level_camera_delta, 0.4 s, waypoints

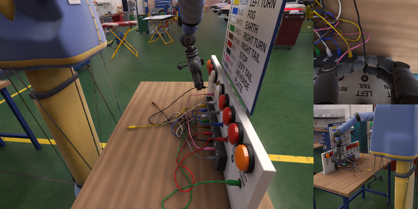R 209 411 819, 27 96 -4, 16 -1 99, 3, tips 0 -15 160, 15 8 160, -15 13 161. Base. Camera 538, -3 53 85, 100 6 0

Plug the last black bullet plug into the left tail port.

R514498497499501496497t500504498i500499499m500495498 B500500500
